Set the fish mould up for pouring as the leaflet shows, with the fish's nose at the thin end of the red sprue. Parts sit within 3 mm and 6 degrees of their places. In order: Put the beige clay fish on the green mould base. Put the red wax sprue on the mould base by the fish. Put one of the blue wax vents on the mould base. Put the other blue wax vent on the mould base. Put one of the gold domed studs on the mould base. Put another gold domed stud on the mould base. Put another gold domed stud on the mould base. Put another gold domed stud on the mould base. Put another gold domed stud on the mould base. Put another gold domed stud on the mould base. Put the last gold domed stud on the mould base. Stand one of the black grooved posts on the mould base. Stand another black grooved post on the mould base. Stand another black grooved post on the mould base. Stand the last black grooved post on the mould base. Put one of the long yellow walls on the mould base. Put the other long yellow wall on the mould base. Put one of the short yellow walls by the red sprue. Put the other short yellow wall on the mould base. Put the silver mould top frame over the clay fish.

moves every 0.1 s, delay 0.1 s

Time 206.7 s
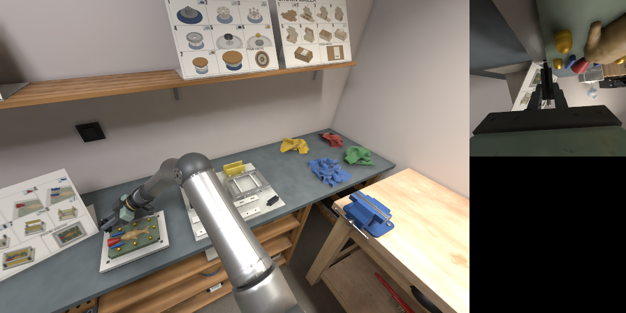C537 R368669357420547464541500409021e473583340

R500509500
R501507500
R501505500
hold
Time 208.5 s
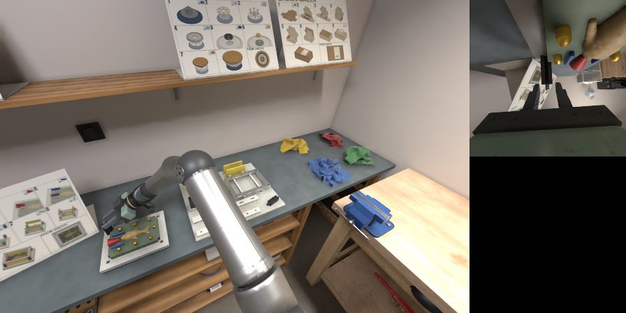C537 R371665357419547464543505410036e476579339

R549491512521485507500
R557497514524482508500
R561500514525481508500e531485504
R562501514525481508500
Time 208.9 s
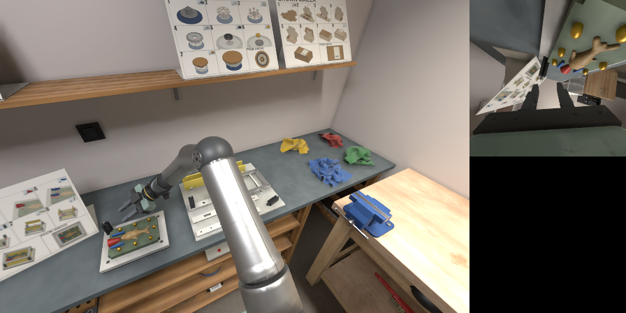C537 R394660363423551463560541431036e492568341

R562502514524480508500
R562502515523480509500
R561502515523480509500
R562503514523480509500
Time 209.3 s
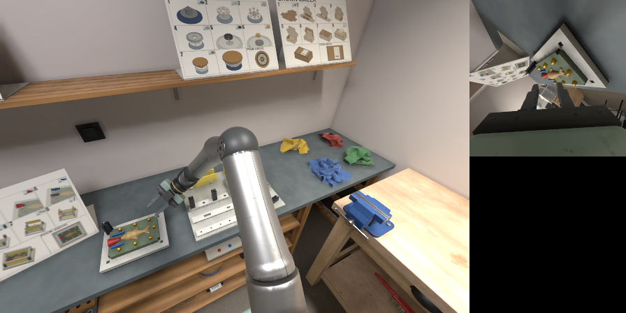C537 R418660368426555461567566465036e503565342

R562504515523480510500
R562504515522480510500
R561503515522480510500
R561504515522480510500
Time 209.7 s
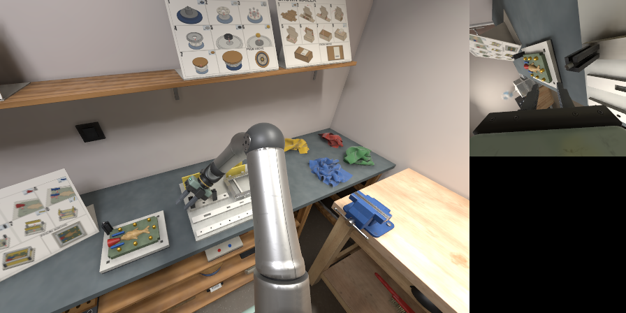C537 R446662375430558459559580511036e519563343

R561505515522480511500
R561505515522480511500
R561506515522479510500
R561506515522479510500
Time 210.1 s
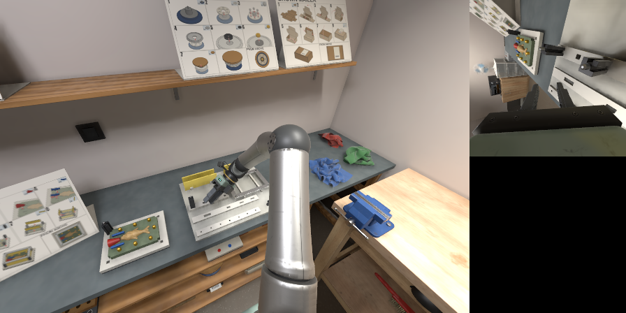C537 R473664382432561459536576554036e534565344

R561507515522479510500
R561507515523478509500
R561508515523477509500
R561508514522476508500
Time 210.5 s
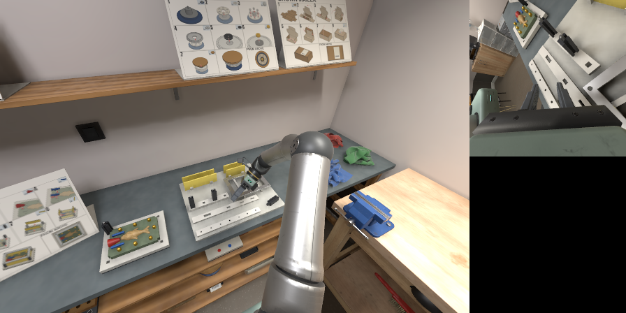C537 R501666388436565459502555584036e549570344

R561508515521476508500
R560508515521476507500
R557509514520476506500e519518501
R552508512518477505500e516518502
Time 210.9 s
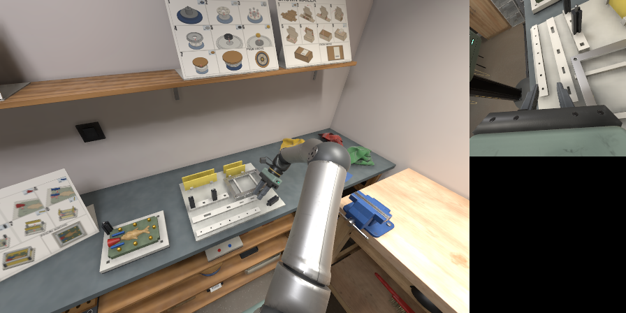C537 R531670396444572460460519590036e563580344

R540507510513483504500e512515501
R527504507509488503500e508511501
R513502503505494501500
hold
